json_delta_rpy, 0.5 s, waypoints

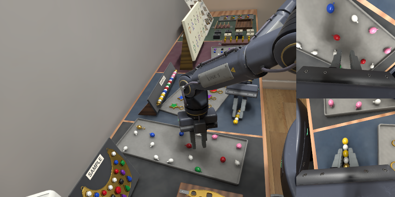R 350 -48 857, -3 57 -82, 100 5 0, 15. L 418 187 888, -4 4 -100, -85 -53 1, 22. Base. Camera 205 719 1440, 49 -69 -53, -85 -50 -14

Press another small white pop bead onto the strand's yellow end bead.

{"right": {"position": {"x": 0.1, "y": 0.3, "z": -0.5}, "grip": 0.00}, "left": {"position": {"x": 13.9, "y": 36.6, "z": -2.3}, "rotation": {"roll": 1.2, "pitch": 0.0, "yaw": 5.8}}}
